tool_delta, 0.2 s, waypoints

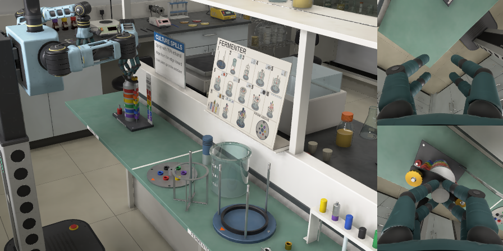R -284 667 2141, 0 100 0, 87 0 -49, 4, tips 19 -9 131, 19 11 130, -19 11 130, -19 -10 130. L -518 615 2292, -1 100 0, -29 0 -96, 36, tips 18 26 131, 19 -26 131, -19 -25 131, -19 25 131. Base. Camera 925, 0 41 91, 100 0 0

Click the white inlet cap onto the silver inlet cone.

R501500503500500500496t500505498i500493497m500492497r500507497 L500500500i500499500m500500500r500500500 B500500500
